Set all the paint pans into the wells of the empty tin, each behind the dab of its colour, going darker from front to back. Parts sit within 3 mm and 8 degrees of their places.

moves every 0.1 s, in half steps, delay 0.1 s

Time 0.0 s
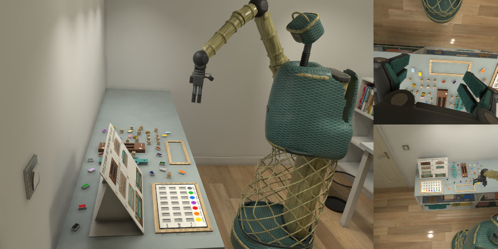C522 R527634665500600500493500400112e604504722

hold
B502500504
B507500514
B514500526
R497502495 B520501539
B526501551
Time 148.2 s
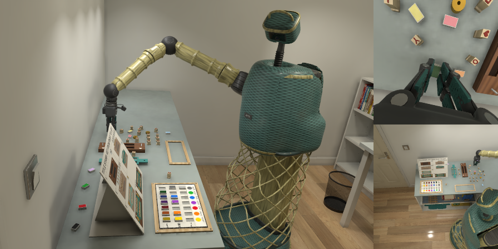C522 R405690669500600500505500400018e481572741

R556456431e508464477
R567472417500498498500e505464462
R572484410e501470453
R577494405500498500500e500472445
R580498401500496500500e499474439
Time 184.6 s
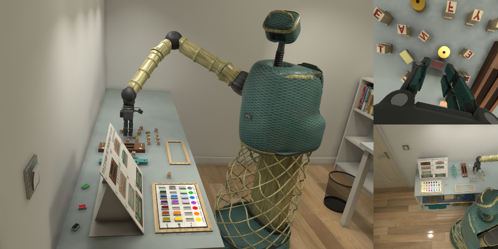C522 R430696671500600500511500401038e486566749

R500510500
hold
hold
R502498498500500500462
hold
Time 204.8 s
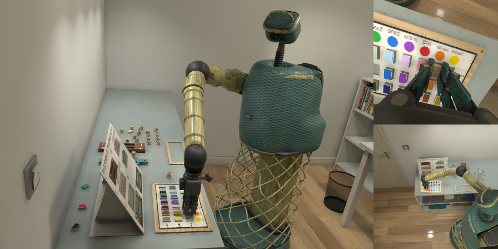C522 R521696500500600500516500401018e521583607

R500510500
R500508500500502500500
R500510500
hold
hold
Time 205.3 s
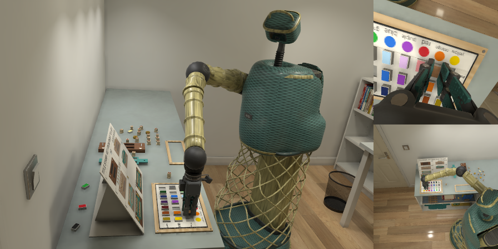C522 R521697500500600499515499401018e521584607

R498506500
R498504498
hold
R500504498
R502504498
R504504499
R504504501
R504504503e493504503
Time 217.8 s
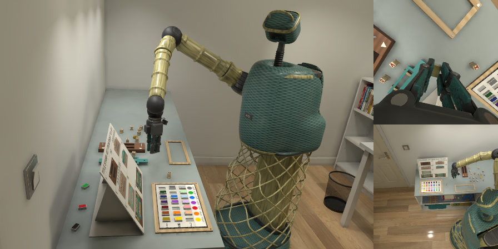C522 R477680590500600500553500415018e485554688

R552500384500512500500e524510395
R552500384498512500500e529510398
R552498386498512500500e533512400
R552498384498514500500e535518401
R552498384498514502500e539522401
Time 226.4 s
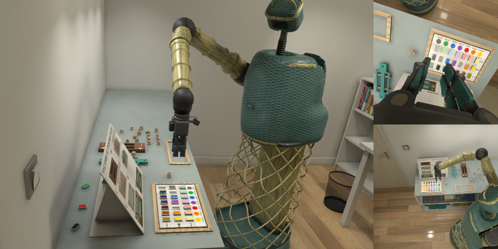C522 R506653542500600500515500401034e500538647

R502458500e500458500
R502460500e500460500
R500462500e500462500
R500460500e500462500
R500460500e500460500
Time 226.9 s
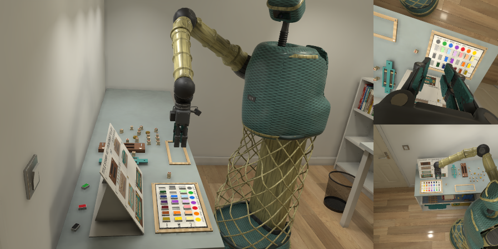C522 R506641542500600500515500401034e500524648

R500462500e500460500
R500460500e500460500
R500458500e500460500
R502460500e500460500
R502460500e500460500
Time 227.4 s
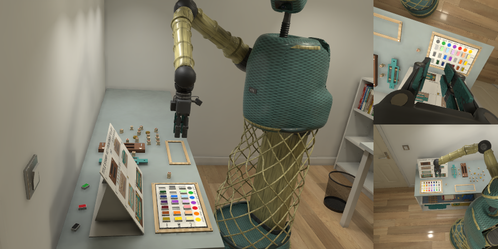C522 R506631542500600500515500401034e500515648

R500460500e500460500
R500462500e500462500
R500464500e498464500
R500464500e498464498
R500470500e498466498
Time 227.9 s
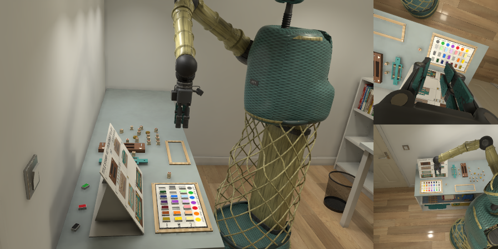C522 R506620542500600500515500401034e500505648

R502480500e498476498
R502490500e498488498
hold
hold
hold
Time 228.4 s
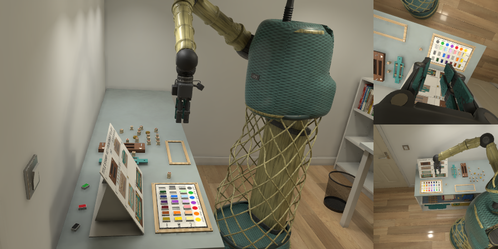C522 R506616542500600500515500401034e500499647

hold
hold
B500500503
B500500511
R500500498 B500500520
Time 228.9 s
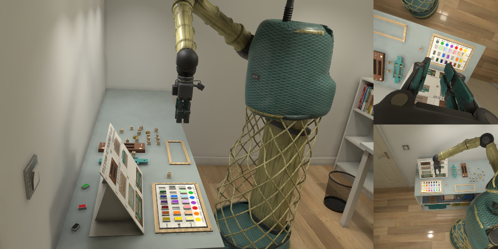C522 R507616541500600500516500401034e500499647

R503500496 B500500530
R503500496 B500500539
B500500548
R502500498 B500500555
B500500562
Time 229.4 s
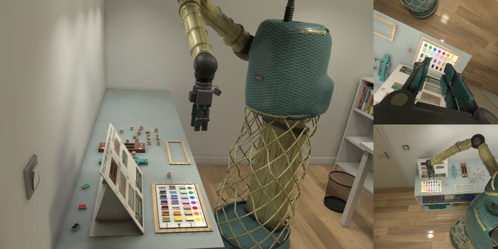C522 R527616523500600500530500405034e504499629

R502498498 B500500567
R502498498 B500500573
B500500577
B500500579
R502500500 B500500579
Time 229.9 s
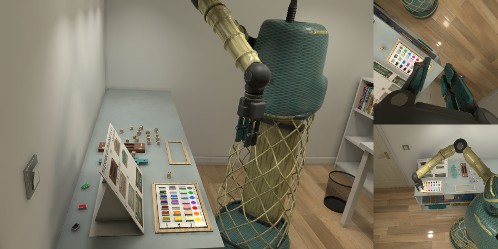C522 R570616497500600500554500416034e519499594

B500500580
B499500579
B499500576
B500500572
B500500569
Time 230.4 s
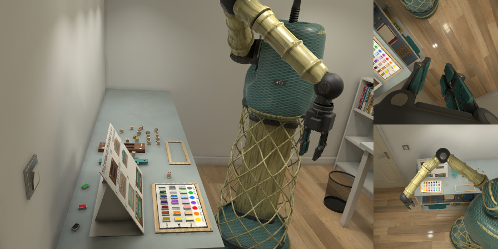C522 R624616484500600500577500436034e546499561

B500500562
B500500555
B500500547
R498498502 B500500539
B500500530
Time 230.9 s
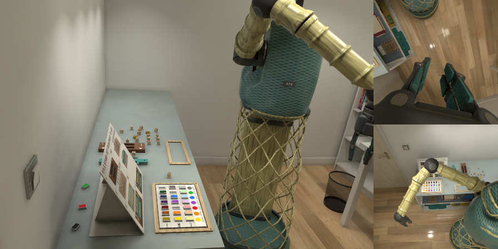C522 R663616484500600500589500454034e573499542

B500500521
R498500502 B500500511
R496498501 B502500503
B507500500
R498500498 B514500499
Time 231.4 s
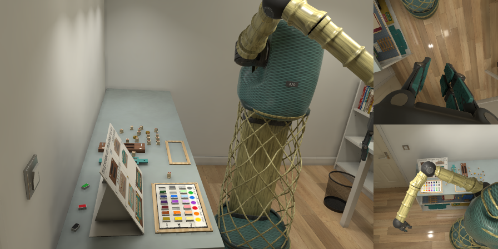C522 R673615485500600500591500459034e581499537

B522500499
B530500499
B537500499
B542500499
B548500499
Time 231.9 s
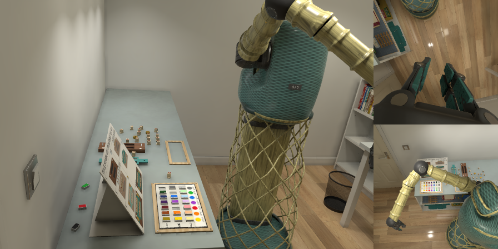C522 R672615469500600500591500459034e581499524

B552500500
B556500500
B559500500
B560500500
B562500501
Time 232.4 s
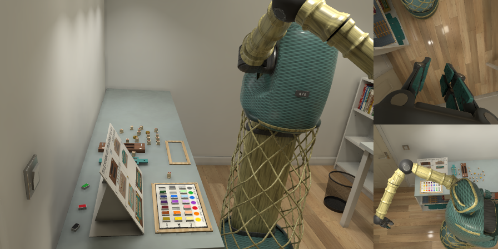C522 R670616439500600500591500459034e579499495

B560500501
B558500500
B555500500
B552500500
B548500500
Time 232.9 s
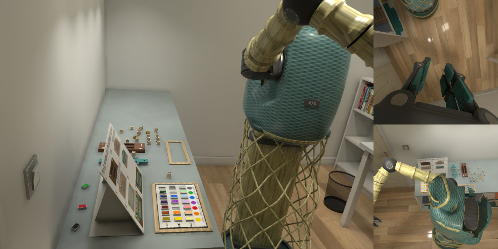C522 R669616405500600500591500459034e577499457

B542500501
B535500501
B529500500
B522500500
B514500500
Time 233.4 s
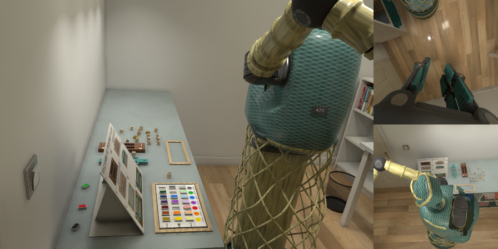C522 R668616387500600500591500459034e577499441

hold
B501500495
B500500486
B500500474
R494502497 B500500463
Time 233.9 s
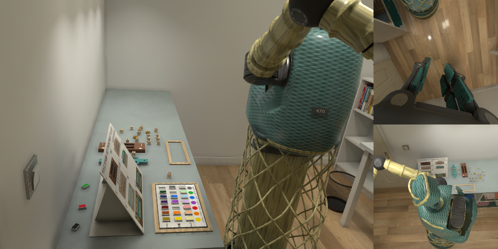C522 R663615384500600500590500456034e574499439

B499500452
R497498504 B499500443
B500500436
R498498502 B500500430
B500500425
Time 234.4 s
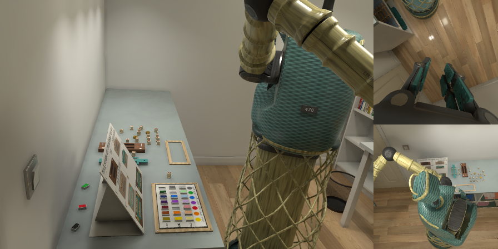C522 R624615383500600500579500438034e550499453

R498500500500502500500 B500500422
B500500422
B500500424
B500500427
B500500432
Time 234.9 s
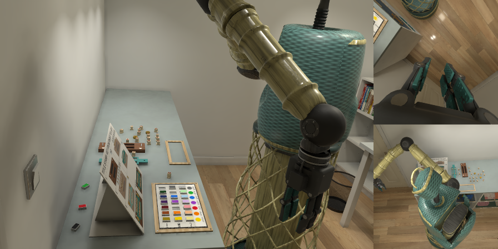C522 R570615395500600500557500418034e521499483

B500500439
B500500446
R504500499 B500500455
B500500466
B500500478
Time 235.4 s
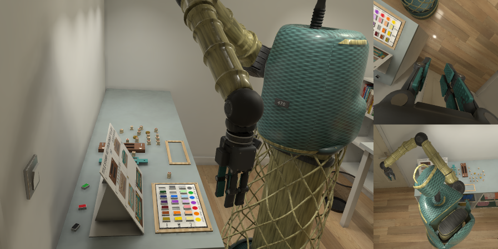C522 R536616412500600500539500408034e505499510

R503500496 B500500489
R505500497500498500500
hold
hold
hold
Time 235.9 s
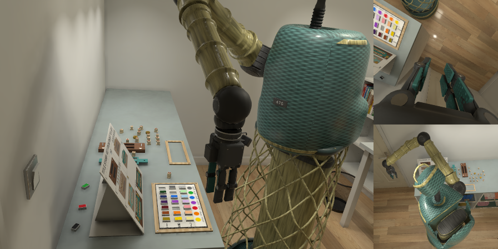C522 R532616415500600500537500407034e503499516

R492502500 B500500500
R482504499
R468508498
R452510497500496500500
R435514498500488500500e467530514
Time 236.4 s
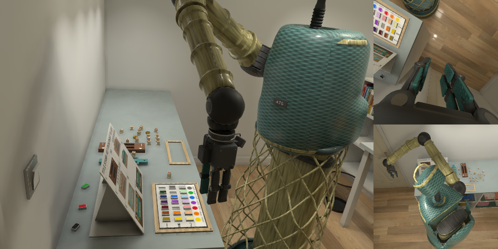C522 R527617414500600500537500407034e502500516

R421518499500478500500e460540517
R404524500500472500500e456546520
R392526500500468500500e455550522
R383530504500464500500e455554524
R378532508498462502500e454556526
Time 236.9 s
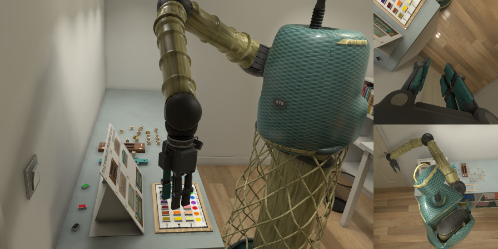C522 R502623414501600500559500419034e491511521

R377532514498462502500e456556526
R379534518500462502500e463554526
R381536524500464502500e465554526
R382536531500464502500e466552530
R385538539500462502500e467550534
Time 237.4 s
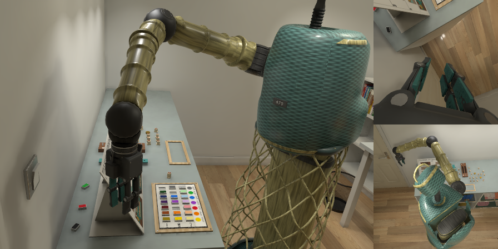C522 R464633419501600500586500448034e477530530

R389540548500462502500e469544537
R395542560500462502500e467542547
R406542568500462502500e466540553
R416544578500464500500
R427546584500464500500
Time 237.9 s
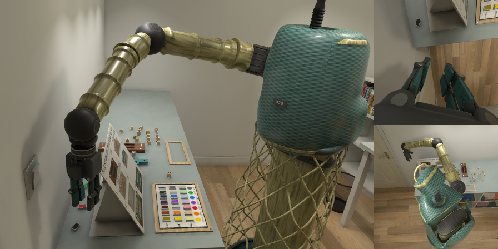C522 R439644434500600500598500479034e470541540

R445550589500464502500e468526571
R458552592500466502500
R471552588498470500500
R481554582500472500500
R489558569500482500500
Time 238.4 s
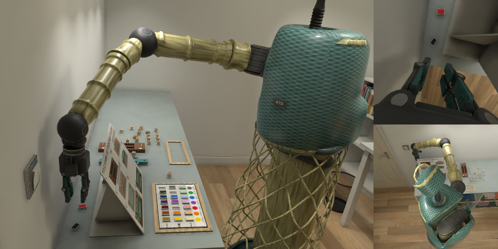C522 R425658458500600500599500511034e462547558

R496556556e488524542
R498552542e491526527
R501548529e495522513
R501542516e498522502
R501534506e499520494
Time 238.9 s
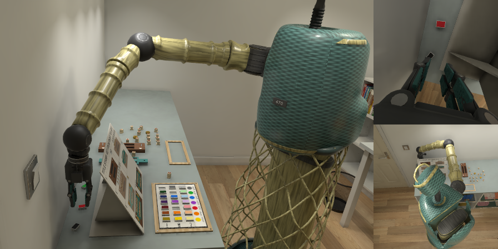C522 R424673470501600500599500516034e459553568

R502526500502504502500e501514492
R502526500502510502500
R498522500500516502500
R492520499499520504500
R488522498499524504500
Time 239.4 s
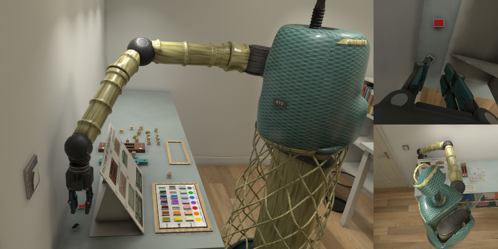C522 R423681471499600500600501507034e459557566

R488524498499528504500
R486528497499530506500
R484528497499530506500
R488524498499528506500
R492518499499524504500
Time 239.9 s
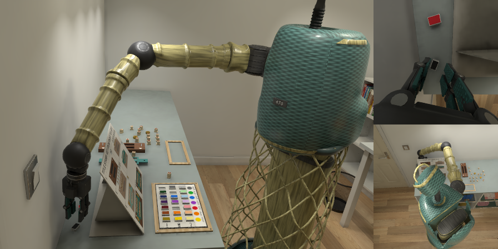C522 R419688470495600500598505480034e460560561

R498514500500514502500
R500510500500508502500
Re499508504
R500502500
hold
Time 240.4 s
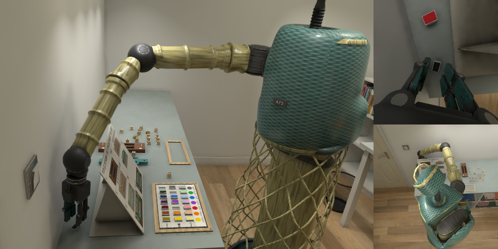C522 R419691470493600500595507470034e461562559

R502500500
hold
hold
hold
R500514498502494500493
R499526496502490500500
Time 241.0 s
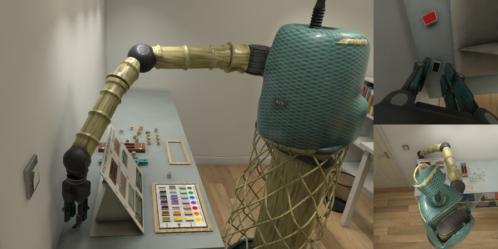C522 R419691470493600500595507470034e461563560

R499532496502492500500
R500528498502496500500
R502520500
R500508498
R502502498
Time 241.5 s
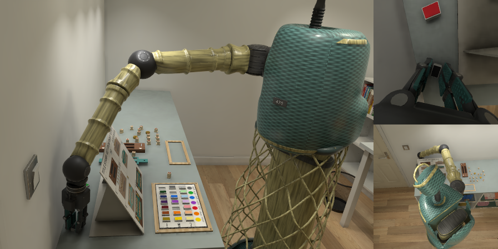C522 R418699469493600502597507475027e462568556

hold
R500500500
R500500500500500500473
hold
hold
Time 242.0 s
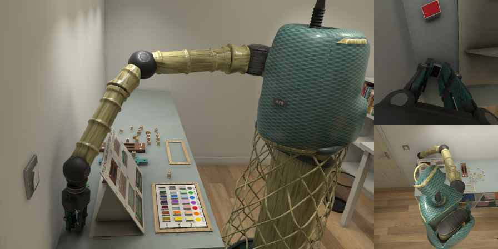C522 R418699469493600502597507475019e462569556

hold
hold
R500498500
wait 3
R502494500
R502488500
R502480500500496498500e496494511
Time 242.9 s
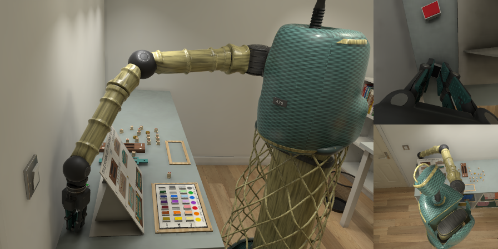C522 R418698469493600502597507475018e462568556

R502474498500490498500
R504468499500484498500
R510462500501480496500
R516460503499476494500
R518456503499472494500
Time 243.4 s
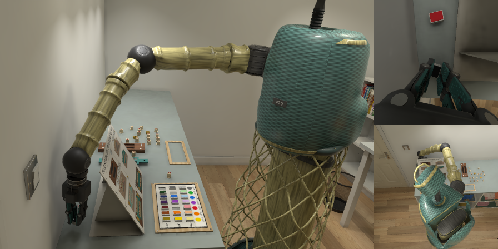C522 R420689470496600501600504491018e460562561

R518458501501472494500e495478526
R514462501501476496500e494486519
R510470502501482496500
R506478499498486498500
R504486499498490498500
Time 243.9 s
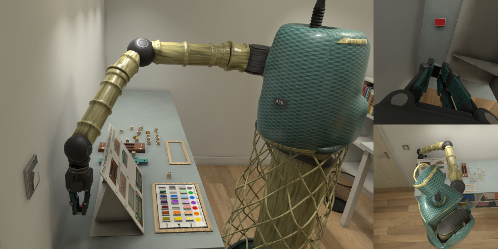C522 R423680470499600500599501511018e459558565

R502488500500494498500
R500486500
R500480500500498500500
R502468500
R502456500
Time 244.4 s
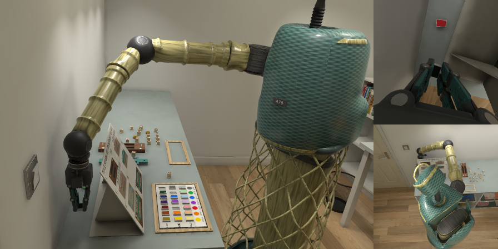C522 R424675470500600500599500515018e459554567

R502444500e499470516
R502432500e498468520
R504416503500504498500e499456524
R507404507500510498500e501444525
R508398512502518500500e504440533
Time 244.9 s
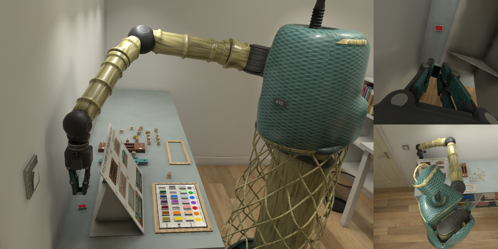C522 R424657471500600499599500513018e458546572

R511396516502526500500e505438536
R516396523502530498500e507438540
R522404533502530498500e509438549
R535418549502532498500e511440563
R546434568502532498500e510450577
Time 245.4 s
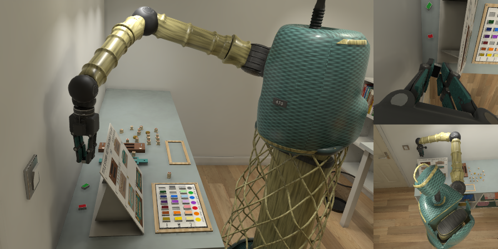C522 R428630478499600500599501488018e460529583

R556462580502532500500e510460585
R565490586502532498500e510474587
R569506586502532498500e510484585
R572512585502532498500e511490581
R578518584502532498500e512496578
